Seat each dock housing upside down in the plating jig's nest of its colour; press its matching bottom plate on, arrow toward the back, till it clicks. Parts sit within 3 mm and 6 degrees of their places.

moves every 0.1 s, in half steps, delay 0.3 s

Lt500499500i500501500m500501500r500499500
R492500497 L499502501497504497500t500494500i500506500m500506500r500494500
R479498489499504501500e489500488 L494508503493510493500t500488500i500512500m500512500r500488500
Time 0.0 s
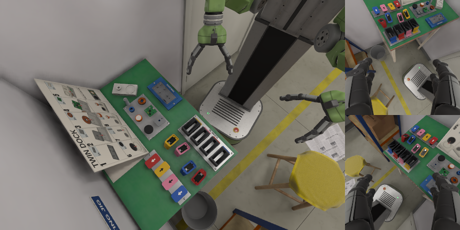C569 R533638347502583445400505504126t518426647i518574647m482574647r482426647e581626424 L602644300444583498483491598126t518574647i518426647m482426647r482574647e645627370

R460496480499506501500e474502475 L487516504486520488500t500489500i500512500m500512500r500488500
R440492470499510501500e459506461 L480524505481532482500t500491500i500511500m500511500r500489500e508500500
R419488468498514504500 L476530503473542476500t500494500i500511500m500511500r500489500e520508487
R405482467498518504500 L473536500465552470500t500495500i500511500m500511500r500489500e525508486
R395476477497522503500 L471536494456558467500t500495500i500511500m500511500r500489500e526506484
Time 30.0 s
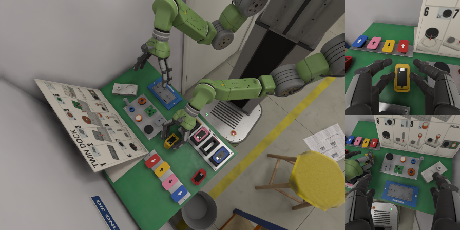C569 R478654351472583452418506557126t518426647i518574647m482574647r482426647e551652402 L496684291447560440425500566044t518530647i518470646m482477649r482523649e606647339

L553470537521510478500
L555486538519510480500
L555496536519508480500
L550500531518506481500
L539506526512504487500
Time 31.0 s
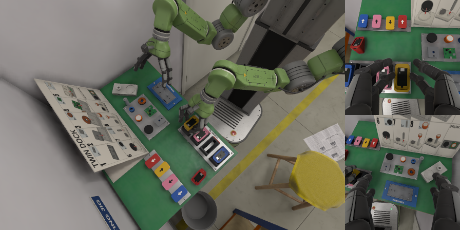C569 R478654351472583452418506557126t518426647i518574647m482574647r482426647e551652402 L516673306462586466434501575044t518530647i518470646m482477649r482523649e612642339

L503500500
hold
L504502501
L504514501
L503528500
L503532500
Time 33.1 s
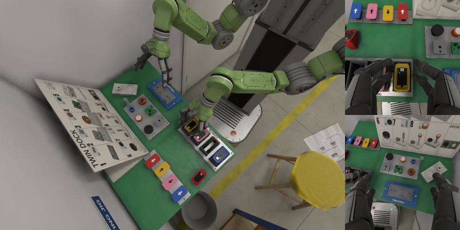C569 R478654351472583452418506557126t518426647i518574647m482574647r482426647e551652402 L516682306463587467434501575044t518530647i518470646m482470648r482530648e614644339

Lm500499500
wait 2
L504484498
L504470490501500499500
L506472462507498493500
L510484432514496488500
L512494409518496484500
L512502395518494481500
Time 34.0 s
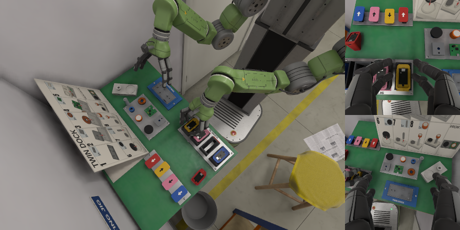C569 R478654352472583452418506557126t518426647i518574647m482574647r482426647e551652401 L517678304464588468434501575044t518530647i518470646m482471647r482529647e613643339

L513504391519494480500
L515506392519494480500
L515506392519494480500
L515506395518494481500
L512506409515494484500e452446423
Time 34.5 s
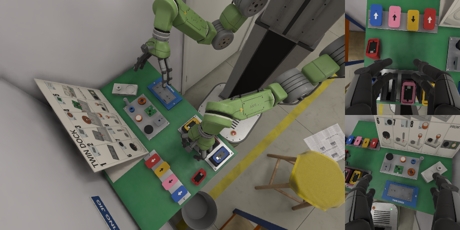C569 R478654351472583452418506557126t518426647i518574647m482574647r482426647e551652401 L520678279480596482430499572044t518530647i518470646m482471647r482529647e601635326

Re496502499 L510508426512494487500e459454433
L507508449
L506506470500500497500
L505504489499500499500
hold
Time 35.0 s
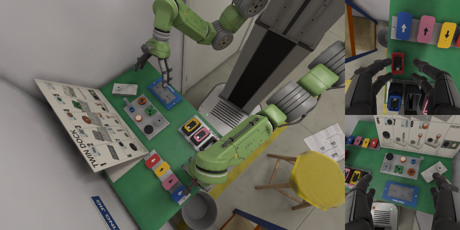C569 R478654351472583452418506557126t518426647i518574647m482574647r482426647e550653401 L523681255496600497427499568044t518530647i518470646m482471647r482529647e587621306

hold
hold
hold
hold
L501512501
L501524501
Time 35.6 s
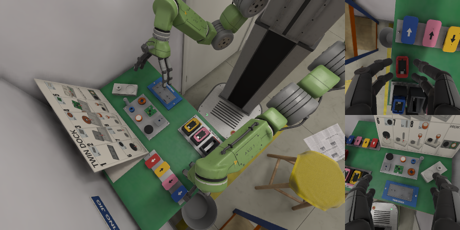C569 R478654351472583452418506557126t518426647i518574647m482574647r482426647e551652402 L523682252497600497427500568044t518530647i518470646m482471647r482529647e586619302

L503532500
L501534499
L501528501
L501516501
L501506501
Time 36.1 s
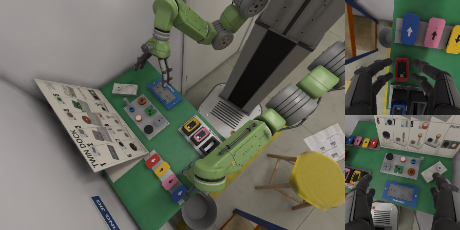C569 R478654351472583452418506557126t518426647i518574647m482574647r482426647e551652401 L523686252497600497427500568044t518530647i518470646m482471647r482529647e585620302

hold
L504500501
hold
hold
hold
